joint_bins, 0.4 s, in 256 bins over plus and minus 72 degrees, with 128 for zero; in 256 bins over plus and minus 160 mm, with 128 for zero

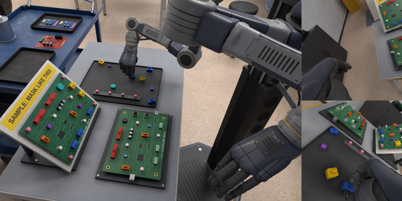R joints 29 11 21 88 33 -107 -99, 357 -343 26, 0 0 -100, 53 85 0, 7, tips 15 31 125, 15 64 126, 6 44 74, -10 40 66, -22 39 59. L joints -11 104 84 127 -72 -102 -114, 328 381 308, 0 0 -100, -100 0 0, 96, tips 15 12 123, 21 -106 124, 4 -106 125, -13 -107 122, -28 -104 102. Torso joints 708. Base. Camera 596 540 751, -26 -66 -70, -94 33 4

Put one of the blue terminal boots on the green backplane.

128 128 128 127 128 129 127 11 128 127 127 128 128 128 128 128 128 128 128 128 128 128 128 128 128 128 128 128 128 128 255 128 128 128 128 128 128 128 128 128 128 128 128 128 128 128 128 128 128 128
